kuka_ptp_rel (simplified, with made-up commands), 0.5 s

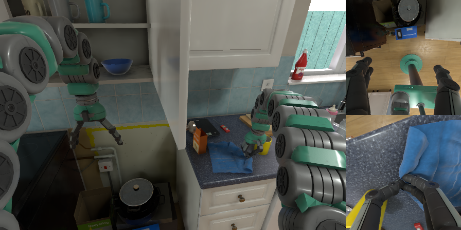R joints 19 16 0 13 2 24 -103, 727 -437 934, 13 -1 -99, 12 99 0, 0, tips 0 -6 143, 12 5 145, -12 5 145. L joints -1 6 1 15 -1 34 91, 559 214 1161, 0 0 -100, 0 -100 0, 126, tips 0 75 145, 12 -74 147, -12 -74 147. Camera 41 -6 1521, 89 -6 -46, -7 -100 0

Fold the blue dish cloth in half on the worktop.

R: PTP_REL {A1 0.09, A2 0.02, A3 0.07, A4 0.07, A5 -0.06, A6 -0.10, A7 -0.18}
R: SET_thumb({thumb_x 0.0, thumb_y -3.0, thumb_z 2.0})
R: SET_index({index_x 0.0, index_y 2.4, index_z 1.0})
R: SET_middle({middle_x 0.0, middle_y 2.6, middle_z 0.6})
